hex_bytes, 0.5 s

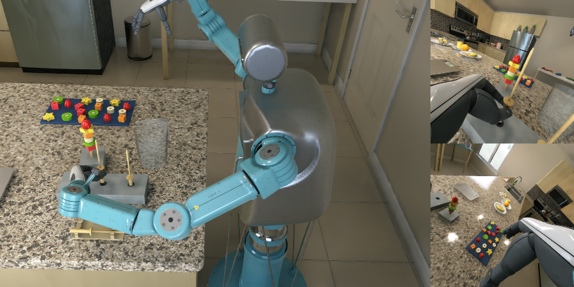R -200 607 1403, 0 100 0, -100 0 -1, 96, tips 15 -12 123, 21 106 124, 4 106 125. L -334 900 977, 50 50 71, 81 2 -59, 1, tips 16 -35 124, 16 -58 125, 7 -44 65. Base. Camera 991, 2 62 79, 100 -4 0

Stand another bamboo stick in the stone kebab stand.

80080080080080080000080080080080080080080080080079F801835800800800FF0800800800800800800800800800800800800
